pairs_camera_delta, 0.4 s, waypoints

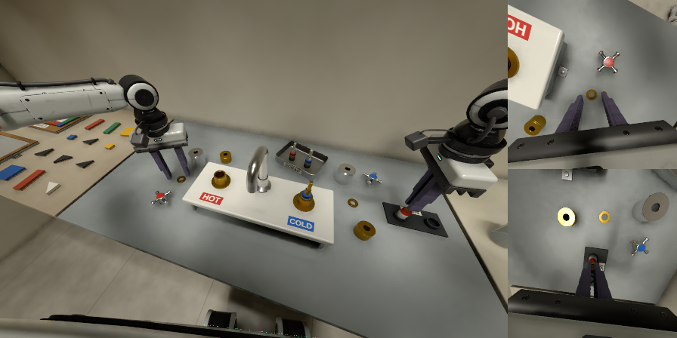R 404 88 426, 13 71 69, 30 -69 66, 7. L -248 14 552, 0 69 73, -97 18 -18, 45. Base. Camera 442, 0 -69 -73

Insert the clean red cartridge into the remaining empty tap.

R: position x=+0 y=-22 z=-19 rotation rx=+0.0 ry=-1.2 rz=-1.3 grip=-7 | base forward=+0 left=+0 turn_left=+0.0
